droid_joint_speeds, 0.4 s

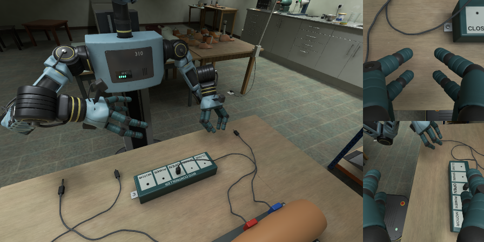R joints 56 40 -34 98 116 -85 47, 461 -72 1031, -15 87 -48, 99 12 -9, 112, tips 19 -66 131, 19 66 131, -19 66 131, -19 -66 131. L joints 14 27 -6 136 24 -107 114, 470 242 890, 58 -1 -81, -1 -100 1, 28, tips 19 22 131, 19 -22 131, -19 -23 131, -19 22 131. Torso joints 598. Base. Camera 894 -117 1345, -71 34 -62, 41 91 3

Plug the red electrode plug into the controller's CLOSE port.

[0.00, 0.00, 0.00, 0.00, 0.00, 0.00, 0.00, 0.00, 0.000, 0.000, 0.000, 0.000, 0.000, 0.000, 0.000, 0.000, 0.000, 0.000, 0.000, 0.000, -0.36, 0.76, 0.57, -0.31, 0.97, 0.15, -0.13, 0.75, 0.000, 0.000, 0.000, 0.000, 0.000, 0.000, 0.000, 0.000, 0.000, 0.000, 0.000, 0.000, 0.001, 0.000, 0.000, 0.000]
